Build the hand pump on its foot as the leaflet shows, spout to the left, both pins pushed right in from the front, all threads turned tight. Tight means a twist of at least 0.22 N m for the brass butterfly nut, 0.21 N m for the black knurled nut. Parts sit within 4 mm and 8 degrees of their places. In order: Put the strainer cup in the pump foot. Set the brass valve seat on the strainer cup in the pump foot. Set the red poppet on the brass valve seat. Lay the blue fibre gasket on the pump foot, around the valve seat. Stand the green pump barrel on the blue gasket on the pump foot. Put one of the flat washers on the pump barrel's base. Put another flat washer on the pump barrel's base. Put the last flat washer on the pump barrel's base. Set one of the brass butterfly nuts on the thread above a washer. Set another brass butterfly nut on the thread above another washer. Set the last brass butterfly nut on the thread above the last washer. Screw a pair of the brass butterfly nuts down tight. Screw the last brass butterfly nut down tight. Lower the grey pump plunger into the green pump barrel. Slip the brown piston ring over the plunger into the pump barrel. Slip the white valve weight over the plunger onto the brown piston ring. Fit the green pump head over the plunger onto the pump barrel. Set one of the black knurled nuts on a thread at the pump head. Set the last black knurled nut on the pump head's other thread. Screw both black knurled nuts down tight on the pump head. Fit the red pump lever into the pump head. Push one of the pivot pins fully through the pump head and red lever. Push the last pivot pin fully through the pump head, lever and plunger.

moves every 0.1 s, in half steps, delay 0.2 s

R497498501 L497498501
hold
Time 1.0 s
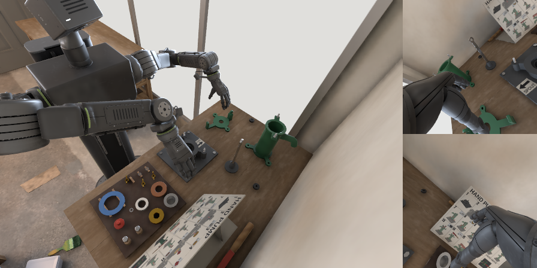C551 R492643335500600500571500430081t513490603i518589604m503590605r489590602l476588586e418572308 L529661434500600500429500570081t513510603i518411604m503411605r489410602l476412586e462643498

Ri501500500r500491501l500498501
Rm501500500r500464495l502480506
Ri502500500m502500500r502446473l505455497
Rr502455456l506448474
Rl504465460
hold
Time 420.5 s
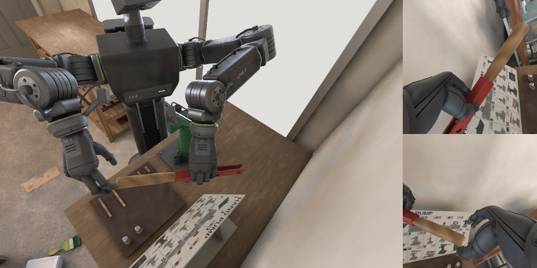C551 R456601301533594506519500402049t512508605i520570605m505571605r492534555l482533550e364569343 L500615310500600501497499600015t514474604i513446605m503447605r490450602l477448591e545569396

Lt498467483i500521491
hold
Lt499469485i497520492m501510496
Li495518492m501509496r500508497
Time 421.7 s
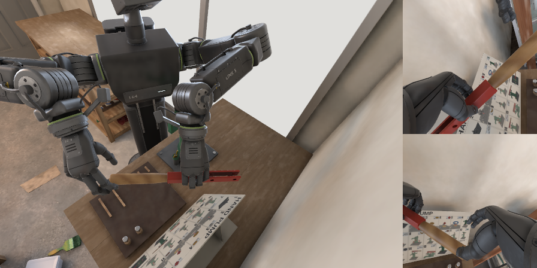C551 R456601301534594506519500402049t512508605i520570605m505571605r492534555l482533550e364569343 L497615308500600500491500600016t509476604i518448605m504447605r490448601l477448591e540567393

Lt506468485r500506498
B496496507
B488490518
L497494505500500500500 B479482532
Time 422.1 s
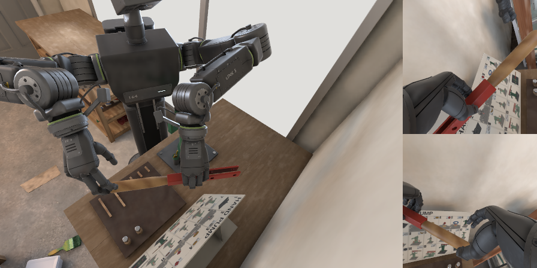C551 R456601301534594506519500402049t512508605i520570605m505571605r492534555l482533550e364569343 L497615308500600500491500600016t511476604i516447606m504447605r490448601l477448591e540567393

L492490509 B471476544
B464469556
B458464565
B454459572
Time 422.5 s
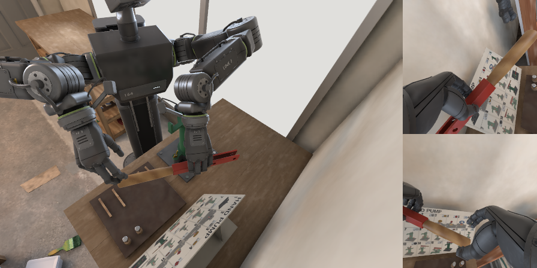C551 R459601309533594510529500404049t512508605i520570605m505571605r492534555l482533550e362569342 L499615320500600500481500598016t512475604i516446606m504447605r490449601l477448591e534567406

B452457576
B451455578
B451456577
B453457575
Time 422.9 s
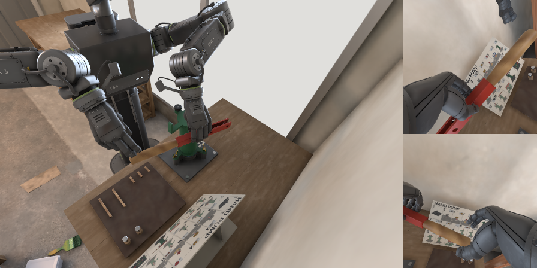C551 R461601326530594516548500412049t512508605i520570605m505571605r492534555l482533550e361569337 L498615345500600500460500592016t512475604i516446606m504447605r490449601l477448591e516567435

B457461570
B461465562
B467471552
B474477541
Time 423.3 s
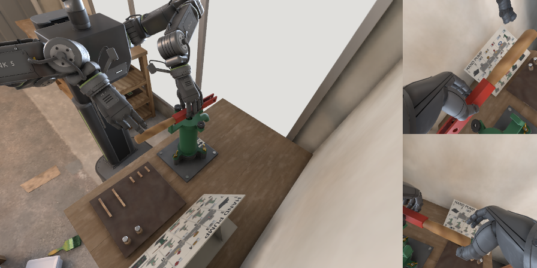C551 R460600342526594522566500425049t512508605i520570605m505571605r492534555l482533550e360569332 L492614369500600500442500581016t512475604i516446606m504448605r490449601l477448591e490567461

B482485528
B490492515
hold
hold
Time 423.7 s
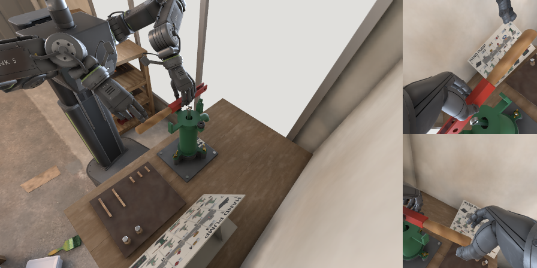C551 R458601350523594525574500432049t512508605i520570605m505571605r492534555l482533550e360569329 L487615380500600500433500574016t512475604i516446606m504448605r490449601l477448591e473567473

hold
hold
hold
R487512499 L486502496499504495500t503469486r501505498
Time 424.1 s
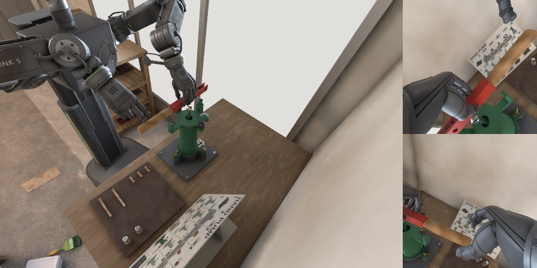C551 R460601350523594525574500432049t512508605i520570605m505571605r492534555l482533550e360569329 L489615380500600500433499574016t512475604i516446606m504448605r490449601l477448591e472567474

R485530494500502500500 L483514490497508489500
R484544491 L478526485496512486500
R484544488500502500500 L477526484495512485500
R485532494500502500500 L480516491497508489500
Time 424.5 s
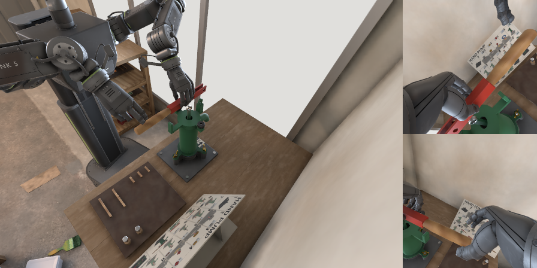C551 R458603350523594525574500432049t512508605i520570605m505571605r492534555l482533550e359570328 L487616380502600500434502575016t512476604i516446606m504448605r490449601l477448591e472567474

hold
L494498503
hold
hold
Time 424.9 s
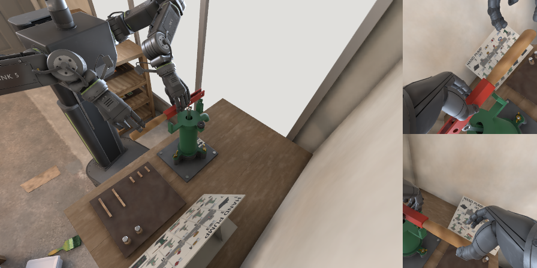C551 R456609348524594525573500431049t512508605i520570605m505571605r492534555l482533550e357574327 L484620377509600498439507579016t512476604i516446606m504448605r490449601l477448591e471567472

hold
hold
hold
L500492504
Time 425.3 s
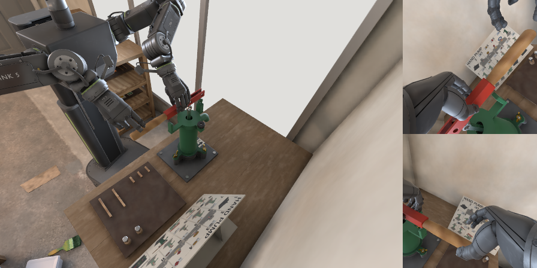C551 R456609348524594525573500431049t512508605i520570605m505571605r492534555l482533550e357574327 L484620377509600498439507579016t512476604i516446606m504448605r490450601l477448591e471568472

hold
R500498504
hold
hold
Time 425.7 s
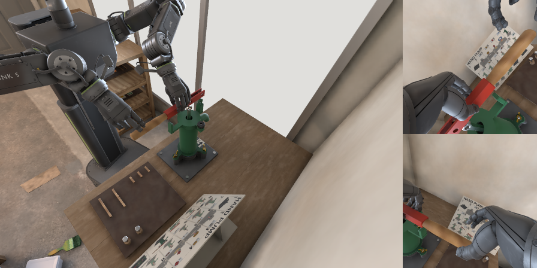C551 R456609348524594525573500431049t512508605i520570605m505571605r492534555l482533550e357574327 L484620377509600498439507579016t512476604i516446606m504448605r490450601l477448591e472568472

hold
R500516500498498499500
R503534499
R503546499
R502544501500498500500
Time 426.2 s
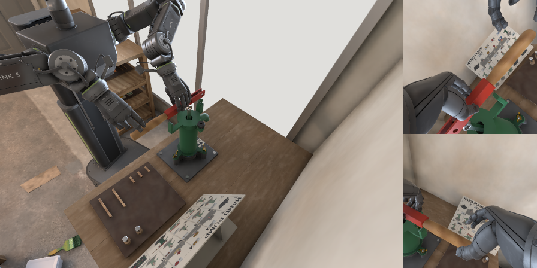C551 R456609348524594525573500431049t512508605i520570605m505571605r492534555l482533550e357574326 L484620377509600498439507579016t512476604i516446606m504448605r490450601l477448591e472568472

R499540502e506510497
R498536503
R498524503
hold
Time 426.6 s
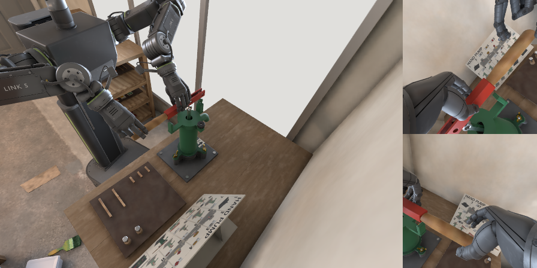C551 R457616348523594525574499432049t512508605i520570605m505571605r492534555l482533550e358577325 L485620377509600498439507579016t512476604i516446606m504448605r490450601l477448591e472568472

hold
hold
hold
Rt500507500i500494500m500494500
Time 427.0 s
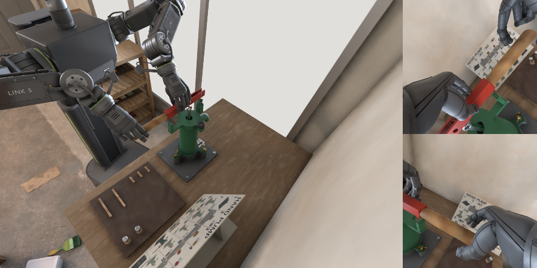C551 R457620348523594525574500432049t512508605i520570605m505571605r492534555l482533550e358577325 L484620377509600498439507579016t512476604i516446606m504448605r490450601l477448591e472567472

Rt500512500i500488500m500489500
Rt500513500i500488500m500488500 Lt502470487m499508496
Rt500502500i500497500m500497500
Rt501511497i499495499m500495498r500500499l500500499
Rt500501500i500498500m500498500r500499500l500500501 Lm501507497r500505498
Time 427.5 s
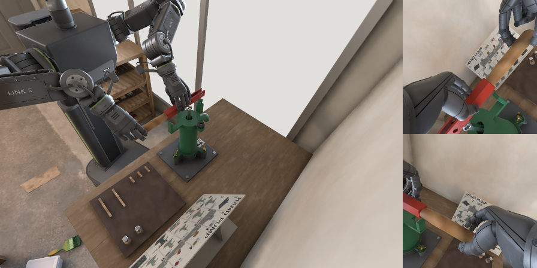C551 R457620348523594525574500432028t512519605i520559605m505560605r492534555l482533550e358577325 L484620377509600498439507579016t512476604i516446606m503448605r490450601l477448591e472568472

Rt501507498i500496499m500496499l501500500
Rt502519494i499490498m499490497r500500499l500500499
Rt504534484i498484494m499484493r500500497
Rt505535482i498482494m499482492l500500498
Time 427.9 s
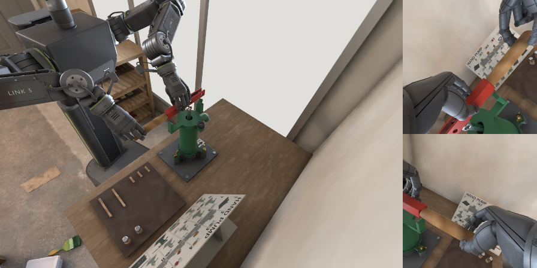C551 R457620348523594525574500432023t513522604i520557605m505558605r492534555l482533550e358577325 L484620377509600498439507579016t512476604i516447606m503448604r490450601l477448591e472568472

Rt503523487i498487495m500486494l501500498
Rt498479508i501507503m501510505r500500502l500500501
hold
hold
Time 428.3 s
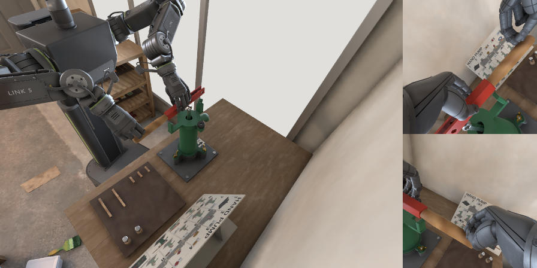C551 R457620348523594525574500432000t514545596i519549603m504543599r492534552l482533548e358577325 L484620377509600498439507579016t512476604i516446606m503448604r490450600l477448591e472567472

Rm500505502l500500501
Rr500500501
Rt500493500i500506500m500506500
Rt500488500i500511500m500511500
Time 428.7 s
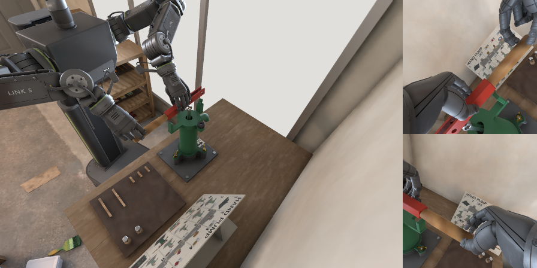C551 R457620348523594525574500432018t512524604i520555605m505555605r492534555l482533549e358577325 L484620377509600498439507579016t512476604i516447606m503448604r490450600l477448591e472567472

Rt500488500i500512500m500511500
Ri500508500
hold
hold
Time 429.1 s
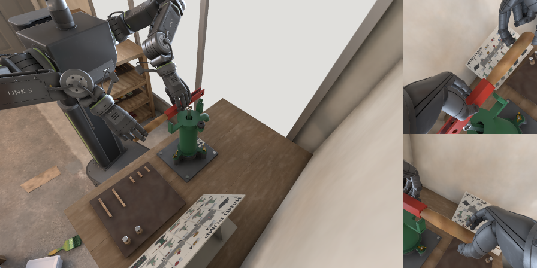C551 R457620348523594525574500432040t512513604i520566605m505566605r492534555l482533550e358577325 L484620377509600498439507579016t512476604i516446606m503448604r490450601l477448591e472567472

Lt501471487
hold
L498496503499500502500
R498500503 L500496504495502504500
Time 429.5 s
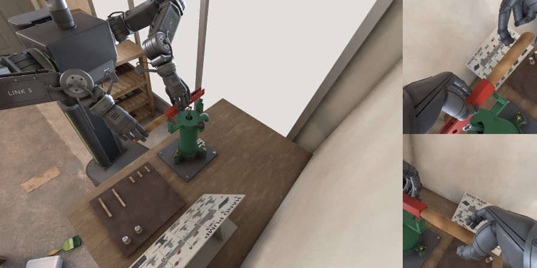C551 R457620348523594525574500432044t512511604i520568605m505567605r492534555l482533550e358577325 L484620377509600498439507579016t512476604i516446606m503448604r490450601l477448591e472568472

L501496503493504508500t501470486m500507497
R500502504 L502496504491504508500
R500500504500502500500 L502496504490504510500
R498502503 L501496505490504510500
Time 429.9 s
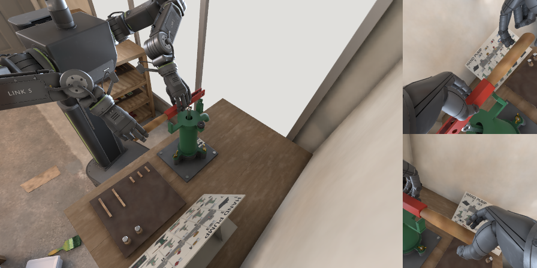C551 R457620348523594525574500432044t512511604i520568605m505567605r492534555l482533550e358577325 L485620377507600496439508579016t512476604i516446606m503448604r490450601l477448591e472568473

R498500503 L500496504493504508500
L498494503
hold
hold
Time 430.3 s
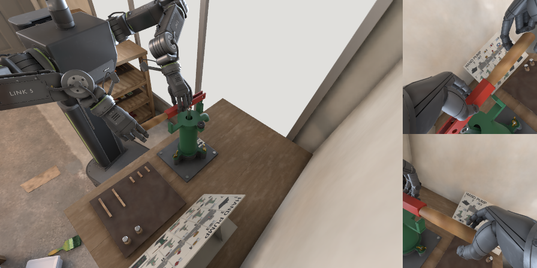C551 R457621348524594525573500432044t512511604i520568605m505567605r492534555l482533550e358578325 L485620377501600491441508580016t512476604i516446606m502448604r490450601l477448591e474571476

hold
L496496502502498497500
R498500503 L495496501504498493500
L492494502507498492500
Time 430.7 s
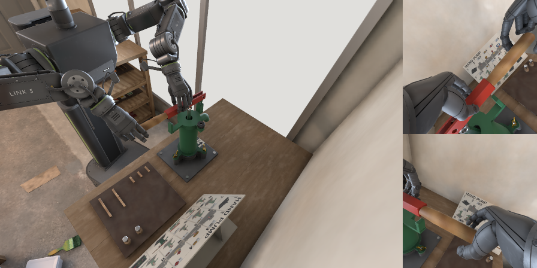C551 R457621348524594525573500432044t512511604i520568605m505567605r492534555l482533550e358578325 L485620377501600490441508580016t512476604i516446606m502448604r490450601l477448591e474571476

R496502502 L492494502508498491500
L493494500
R498500503499500502500
R498498503
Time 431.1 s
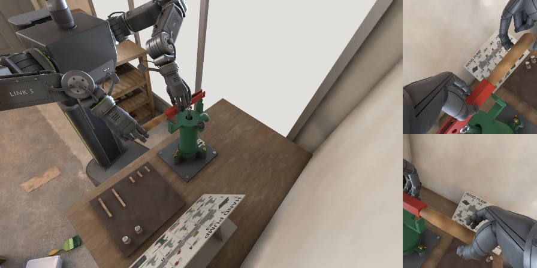C551 R457621348524594525573500432044t512511604i520568605m505567605r492534555l482533550e358578325 L484620377505600494440508580016t512476604i516446606m502448604r490450601l477448591e473570475

hold
R498498503500500500500
hold
hold
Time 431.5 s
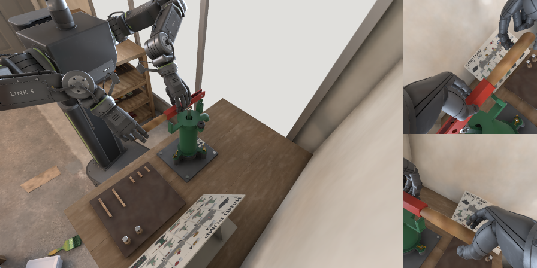C551 R457621348523594525573500432044t512511604i520568605m505567605r492534555l482533550e358578325 L484620377506600495440508580016t512476604i516446606m502448604r490450601l477448591e473569474

Rt500504500i500497500m500498500
Rt500506500i500492500m500492500
Ri500490500m500490500
Rt500505500i500495500m500495500
Rt500504500i500496500m500496500 Lt501470487i501518493m501506498r500505497
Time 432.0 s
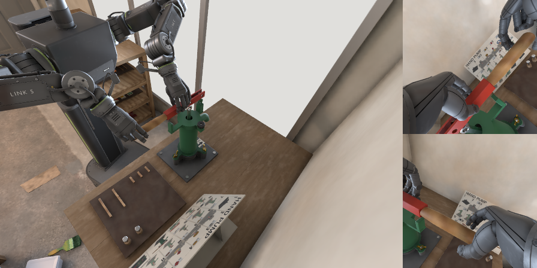C551 R457621348523594525573500432039t512513604i520565605m505565605r492534555l482533550e358578325 L484620377506600495440508580016t512476604i516446606m502448604r490450601l477448591e473569474

hold
Rt500503500
Rt501504500i500498500m500498500
Rt501514497i499493498m500494498r500501498l501500499 Lt500471487i500517493r501504498
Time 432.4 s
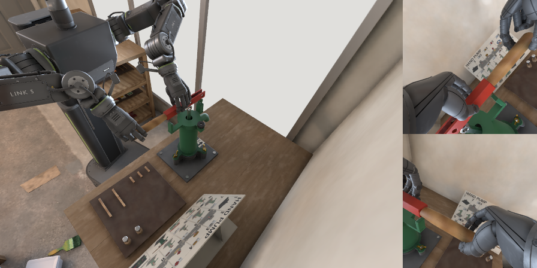C551 R457621348523594525573500432028t512518604i520559605m505559605r492534555l482533550e358578325 L484620377506600495440508580016t512476604i516446606m503448605r490450600l477448591e473569474

Rt502523493i499488497m499489496r500500497l501500498
Rt501514496i499492498m500493498
Rt501508498i500496499m500497499r500500498l501500498
Rt501505499i499497499m500498499r500500498l500500498 Lt501469486i500518493m500507497
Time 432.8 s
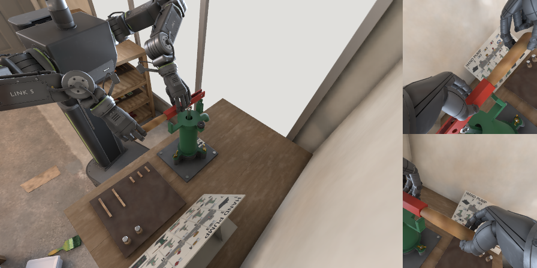C551 R457621348523594525573500432021t513522604i520556605m505555604r492534554l482533549e358578325 L484620377506600495440508580016t512476604i517446606m503448605r490450600l477448591e473569474

Rt501503500i500498500m500499500r500500498
Rt500502500i500499500m499500500r500500498l500500498
Rt500501500m500501500r499501499l500501499
Rt500501500i500500499
R500498504t500500499r500501501l500500501 L499494506
R503498506i500501500r500500502l500500502 L500494507500500500500
R503498506500498500500t500502499i500499500 L502496508
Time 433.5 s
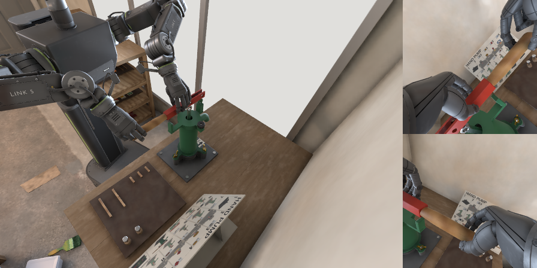C551 R457621348523594525573500432024t512520605i520556605m505556605r491534550l482534545e358578325 L484620377506600495440508580016t512476604i518446606m502448605r490450600l477448591e473569474

Rt501507499i499497500m500497500 L500496507
R500502504t501514497i499493498m500494498r500500499l500500499 L499500506
R498510503t502520495i499490498m500491497r500500498l500500498 L497508505
R498518503t502517495i499492497m500493497 L498516503
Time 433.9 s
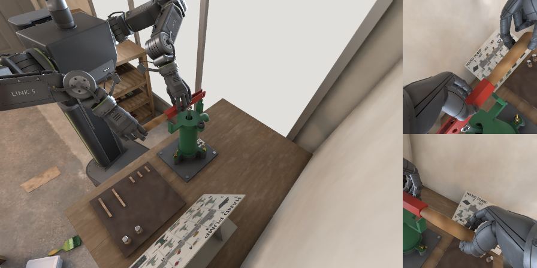C551 R458622348523594525574500432023t513521604i520556605m505556605r492534552l482534547e359578325 L485620377506600495440508580016t512476604i518446606m502448605r490450600l477448591e473569474

R497524505t501514496i499492498r500500498l501501498 L498520503
R497524505500502500500t501510498i499495499m499496499r500500498 L498522503
R497524505t500506499i500496500m499497500l500501498 L497522505
R496524502t500504500i500497500m500498500r500501498 L495522504500502500500e503508495
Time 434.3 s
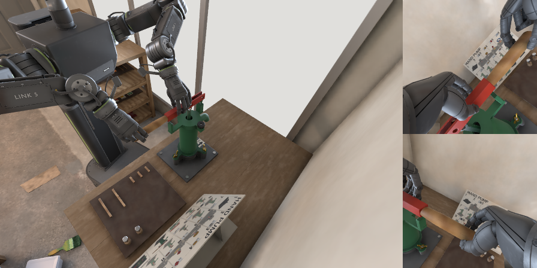C551 R458624348523594525574500432020t513522604i520555605m506555604r492534550l482534545e359579325 L485623377506600495440508579016t512476604i518446606m502448605r490450600l477448591e474571474

R496524502t500503500i500498500m500499500r500501499 L495522504e503508495
R496520502t500503499r500501501l500499501 L496516502e503508495
R498514503t500502500i500499500m500501500r500500502l501499502 L498508503e502504497
Rr500500503l501499503
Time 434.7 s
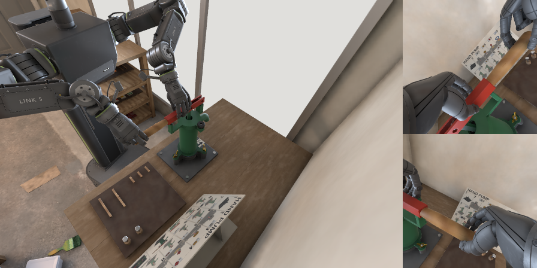C551 R457629348523594525573500432022t512520605i520555605m505555605r492535548l482535543e360580324 L485628377506600495440508580016t512476604i518446606m502448605r490450600l477448591e474572473

Rt500501500i500499500r500499503
Rl500500502
Rr500499502l500500502
Rt500501500i500500499r500500501 L498498503t501476491i499514495m501506498r500503499
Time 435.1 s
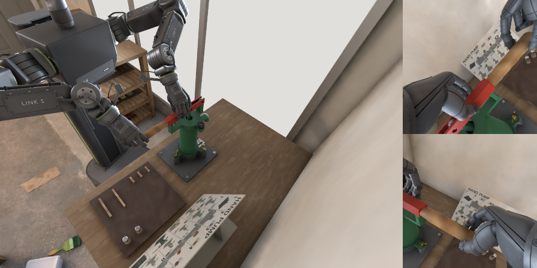C551 R457631348523594525573501432024t512520605i520556606m505556605r492535551l482534546e360581324 L485629377506600495440508580016t512476604i518446606m502448605r490450600l477448591e474572473

Ri500500499r500501500l500500499 Lt500492498i500505499m500502499r500501500
Rt500499500i500501500m500501500r500501499l500500499 Lt500501500i500499500m500499500r500499500l500499500
Ri500501501m500502500r500500499 Lt500501500i500499500r500499500l500498500
R498498503t500498500i500502501m500503500 Lt500501500i500498500m500498500r500498500l500497500
Rt500497500i500503500m500503500 Lt500502500i500498500m500498500r500497500l500497500
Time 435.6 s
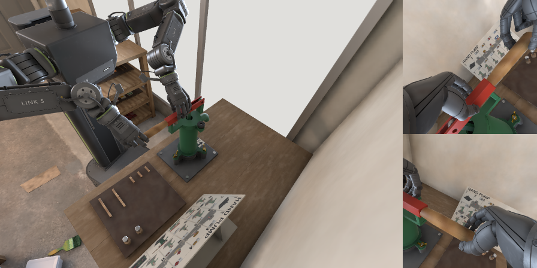C551 R457630348523594525573501432024t512519605i520556605m505556605r492535552l482534547e360581324 L485629377506600495440508580018t512477605i518445606m502447605r490449600l477448591e474572473

Rt500494500i500507500m500506500r500500501 Lt500505500i500495500m500494500r500494500l500493500
Ri500508500m500507500r500500502l500500501 Lt500507499i500493499m500492500r500490501l500490500
Ri500506500l501499502 Lt500505500i500495499m501493500r500492501
Lr500495501
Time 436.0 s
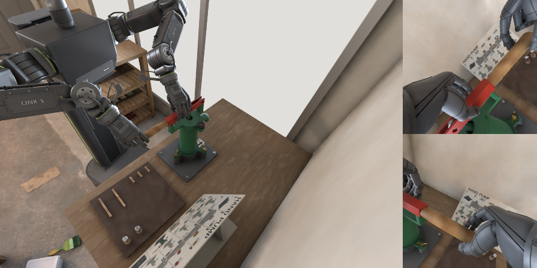C551 R457630348523594525573501432029t512517605i520559606m505559605r492534552l482534547e360581324 L485629378506600495441508580022t512479605i518443606m502445605r490447600l477445591e474572473

Rt501500500r500500502l500499502 Lr500498501
hold
Rl500500501
hold
hold
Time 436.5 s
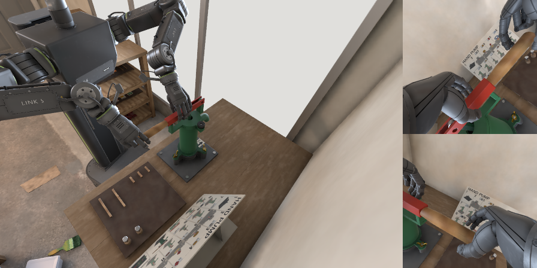C551 R457630348523594525573501432040t513513605i520566606m505565605r492534555l482533550e360581324 L485629378506600495441508580035t512485605i518437605m503437605r490437602l477436591e474572473

R498478503 L498478503
R497458501 L498454503
R497442494498498499500 L498430503500496500500
R496442479497494501500e487484506 L500420512500494500500
R496458447495486501500e477498500 L514432543499488502500e491472536
R494480411491478504500e471514495 L531456582501484503500e499482571
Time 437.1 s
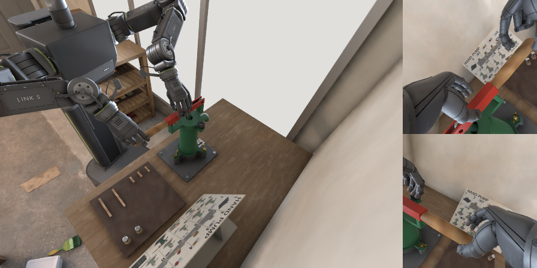C551 R457625348523594525573500432040t513513605i520566606m505565605r492534555l482533550e359579324 L485624378506600495440508580035t512485605i518437605m503437605r490437602l477436591e474570474

R493502388486472504500 L544478613502482504500e502490596
R492522382485468505500 L551492628502480504500
R493550392484466504500 L553504632502480504500
R493578408484464504500 L553512632502480504500
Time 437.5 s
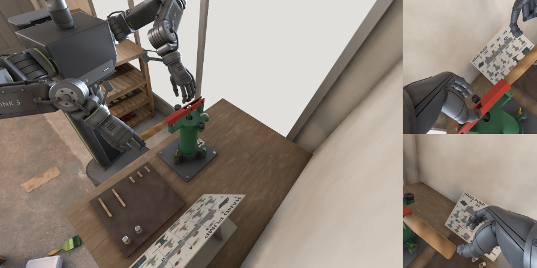C551 R456621336519595523580499440040t513513605i520566606m505565605r492534555l482533550e355581324 L489615388505600495434507575035t512484605i518437605m503437605r490437602l477436591e473567484

R495600425484466504500 L551524631502480504500e497530605
R494614441484466504500 L549534627502480504500e493534600
R494620450485468503500 L548546625502480504500e489540595
R495622453485468503500 L547556622504480505500e488548590
